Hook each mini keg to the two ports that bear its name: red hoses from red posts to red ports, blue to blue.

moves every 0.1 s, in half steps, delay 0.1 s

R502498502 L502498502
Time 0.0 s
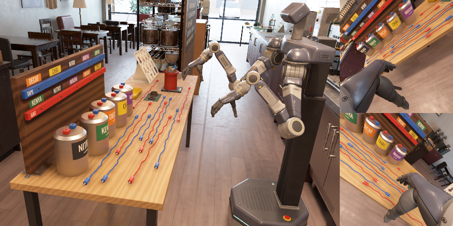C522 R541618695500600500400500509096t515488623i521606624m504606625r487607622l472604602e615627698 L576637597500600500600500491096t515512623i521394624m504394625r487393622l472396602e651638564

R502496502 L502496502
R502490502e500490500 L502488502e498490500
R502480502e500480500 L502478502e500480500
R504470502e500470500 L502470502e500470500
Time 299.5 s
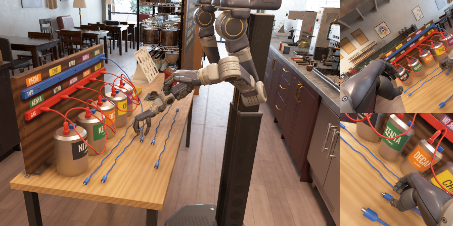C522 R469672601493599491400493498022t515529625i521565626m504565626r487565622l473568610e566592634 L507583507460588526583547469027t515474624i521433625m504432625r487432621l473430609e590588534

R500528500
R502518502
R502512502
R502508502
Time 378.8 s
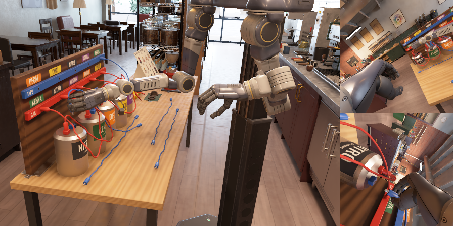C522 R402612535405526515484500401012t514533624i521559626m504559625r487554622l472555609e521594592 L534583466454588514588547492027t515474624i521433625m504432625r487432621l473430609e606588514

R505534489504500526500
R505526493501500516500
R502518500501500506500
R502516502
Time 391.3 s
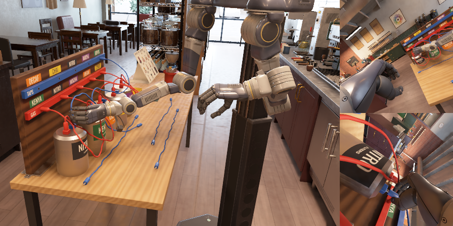C522 R402622533402509515485499401011t514533624i520560626m503559626r487553622l472554609e521594587 L534583466454588514588547492027t515474624i521433625m504432625r487432621l473430609e606588514

hold
R502508500
hold
hold
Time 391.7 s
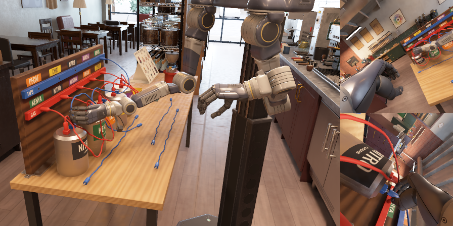C522 R402622533402509515485498401011t514533624i520560626m503559626r487553622l472554609e521594587 L534583466454588514588547492027t515474624i521433625m504432625r487432621l473430609e606588514

R498506500
R496504500
hold
R498502502
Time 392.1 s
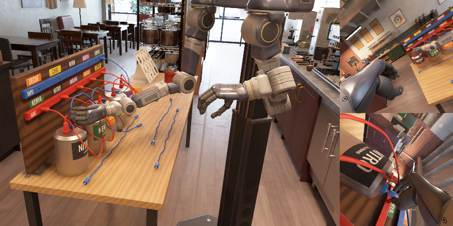C522 R402622533402509515485498401011t514533624i520560626m503559626r487553622l472554609e521594587 L534583466454588514588547492027t515474624i521433625m504432625r487432621l473430609e606588514

hold
hold
R498504502
R500506504
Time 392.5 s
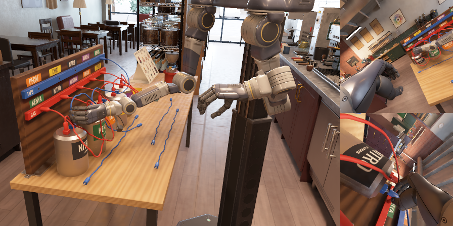C522 R402622533402509515485499401011t514533624i520560626m503559626r487553622l472554609e521594588 L534583466454588514588547492027t515474624i521433625m504432625r487432621l473430609e606588514

hold
R498506504
R497504506
R499504508
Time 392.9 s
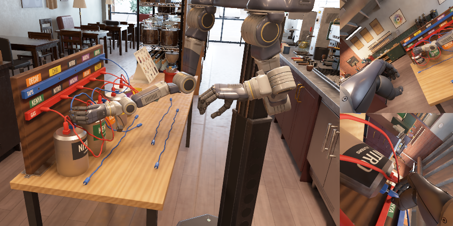C522 R402622533402509515485498401011t514533624i520560626m503559626r487553622l472554609e521594588 L534583466454588514588547492027t515474624i521433625m504432625r487432621l473430609e606588514

R501502506
R501500506
hold
R503500506
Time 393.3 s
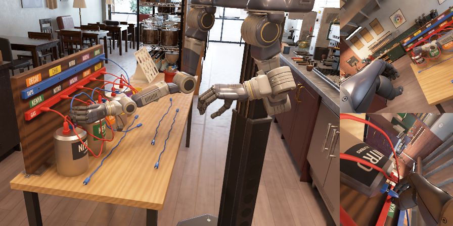C522 R402622533402509515485498401011t515533624i520560626m503559626r487553622l472554609e521594588 L534583466454588515588547492027t515474624i521433625m504432625r487432621l473430609e606588514

R504498504
R504502504
hold
R502506502
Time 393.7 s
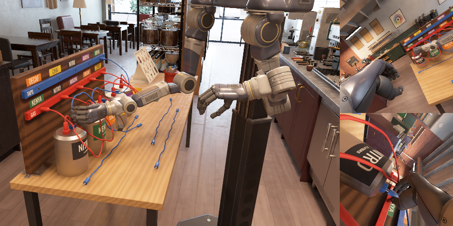C522 R403622534402509515485498401011t515533624i520560626m503559626r487553622l472554609e522594588 L534583466454588515588547492027t515474624i521433625m504432625r487432621l473430609e606588514

hold
R502506502
hold
R504504500
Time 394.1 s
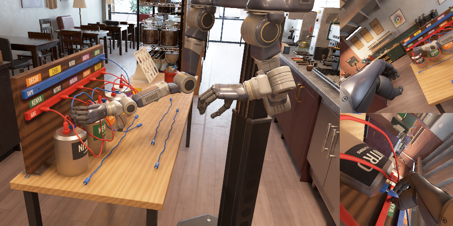C522 R403622533402509515485498401011t515533624i520560626m503559626r487553622l472554609e522594588 L534583466454588514588547492027t515474624i521433625m504432625r487432621l473430609e606588514

hold
R502502500
R502500498
R504500496
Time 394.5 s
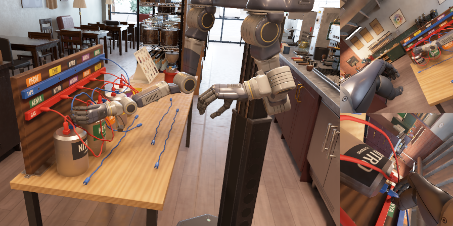C522 R403622533402509515485499401011t515533624i520560626m503559626r487553622l472554609e522594588 L534583466454588514588547492027t515474624i521433625m504432625r487432621l473430609e606588514

R504500496
R501498494
R499500494
R500502496t504531487i500480493m501490496r500498500l500499500
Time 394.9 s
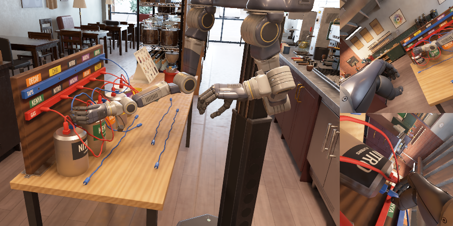C522 R403622533402509515485499401011t515533624i520560626m503559626r487553622l472554609e522594587 L534583466454588514588547492027t515474624i521433625m504432625r487432621l473430609e606588514

R504504498
R504504500
R502506502t504533486i498480492m501489495r500497499l500498500
hold
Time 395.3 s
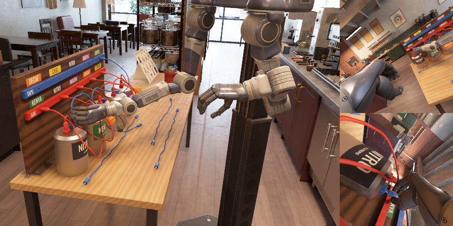C522 R403622532402509515485498401011t514533624i522559627m503558626r487552622l472553609e522594587 L534583466454588514588547492027t515474624i521433625m504432625r487432621l473430609e606588514

R502508500
hold
R500504498
hold
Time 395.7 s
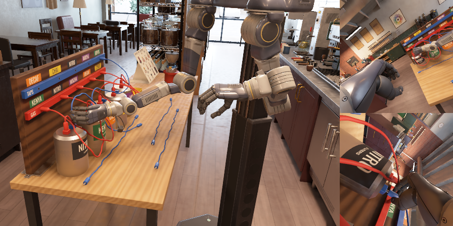C522 R403622533402509515485498401011t514533625i520559626m503558626r486552622l472551609e521594587 L534583466454588514588547492027t515474624i521433625m504432625r487432621l473430609e606588514

R500504500
R500504502
R500506502
R502508500
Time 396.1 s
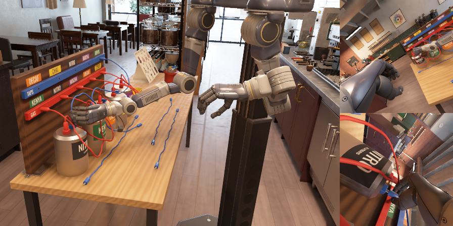C522 R403622533402509515485499401011t514532625i520559626m503558626r486552622l472551609e521594587 L534583466454588514588547492027t515474624i521433625m504432625r487432621l473430609e606588514

R500506498
R496502498
hold
hold
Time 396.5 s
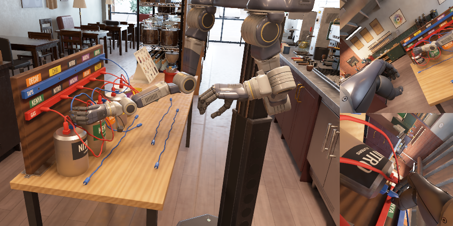C522 R402622533402509515485499401011t514532625i520559626m503558626r486552622l472551609e521594587 L534583466454588514588547492027t515474624i521433625m504432625r487432621l473430609e606588514

Rt506538482i500477490m502488494
R498504498t508548473i499471486m502484493
R498514500492500501500t508549471i500470485m502484492
R498526500486500501500r501497499
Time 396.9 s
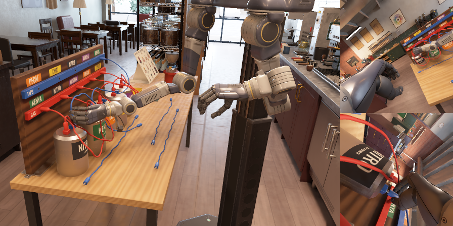C522 R402622533402509515485499401011t514533625i519559626m503558626r486552622l472551609e521594587 L534583466454588514588547492027t515474624i521433625m504432625r487432621l473430609e606588514

R498536502484500499500t509550470i498469485m502483491r501496499l500499500
R500540504486500499500r502490496
R501538506492500497500
Rm500480490r503488494
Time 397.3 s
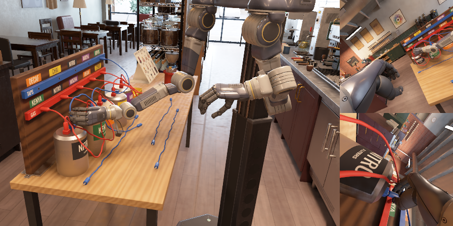C522 R402624532401507514485486402010t510533624i521557626m505560627r486555624l472551609e518593586 L535583466454588514588547492027t515474624i521433625m504432625r487432621l473430609e606588514

hold
hold
R501532506
hold
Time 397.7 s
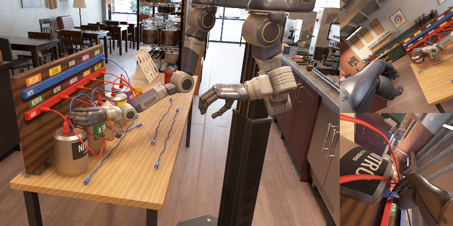C522 R402624532401507513486484402010t508534624i521557626m499559627r486554623l472550609e518593586 L535583466454588514588547492027t515474624i521433625m504432625r487432621l473430609e606588514

hold
R503534508501500494500
R503538510499500494500t514551469i498469484l500499500
R505540510497500494500
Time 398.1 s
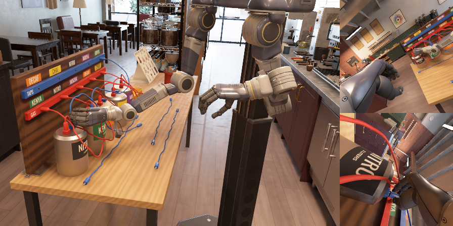C522 R402624532401506513486484402010t508534624i521557626m499559627r486554623l472550609e518593586 L535583466454588514588547492027t515474624i521433625m504432625r487432621l473430609e606588514

R505542512497500492500
hold
hold
hold
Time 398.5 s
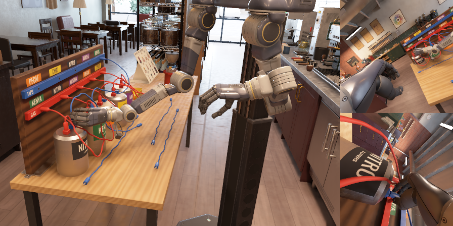C522 R402625533401506513486480403010t508534624i520558627m499559627r486554623l472550609e517593587 L535583466454588514588547492027t515474624i521433625m504432625r487432621l473430609e606588514

R503542510501502492500
R505546512499502492500
R505548512
R501542512499500492500
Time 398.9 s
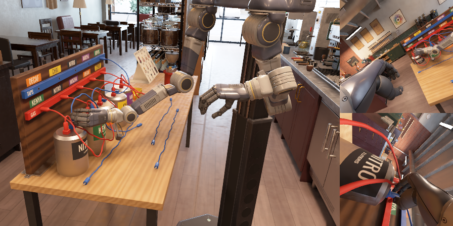C522 R403626533401505513486479403009t508534624i520558627m499560627r486554623l472549609e517593586 L535583466454588514588547492027t515474624i521433625m504432625r487432621l473430609e606588514

hold
R503542512
hold
hold
